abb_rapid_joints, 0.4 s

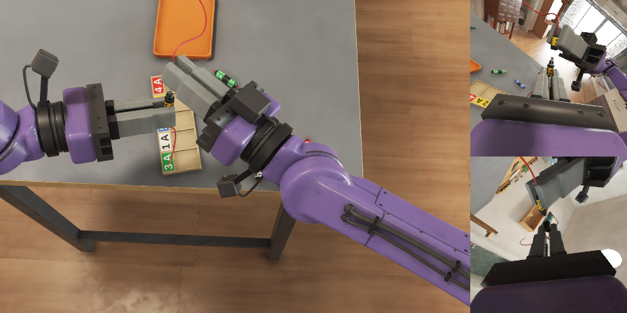R joints 106 80 75 133 -46 14 -24, 523 -136 229, 71 69 13, -67 61 42, 11. L joints 114 31 64 103 45 -23 92, 503 -111 169, 12 -98 -15, -92 -17 36, 11. Torso joints 577. Camera 200 -170 769, 36 -4 -93, -11 -99 0
T_ROB_R: MoveAbsJ [106.3,80.0,75.2,132.8,-46.1,13.7,-23.6], vmax, fine, tool0;
T_ROB_R: g_MoveTo 11.3;
T_ROB_L: MoveAbsJ [113.8,31.3,64.3,103.2,44.7,-22.5,91.5], vmax, fine, tool0;
T_ROB_L: g_MoveTo 10.8;
Set_torso [576.7];

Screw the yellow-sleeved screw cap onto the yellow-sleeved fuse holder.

T_ROB_R: MoveAbsJ [103.8,80.0,76.5,133.2,-50.7,14.6,-20.9], vmax, fine, tool0;
T_ROB_R: g_MoveTo 0.1;
T_ROB_L: MoveAbsJ [113.8,31.4,64.3,103.3,44.7,-22.5,91.5], vmax, fine, tool0;
T_ROB_L: g_MoveTo 0.0;
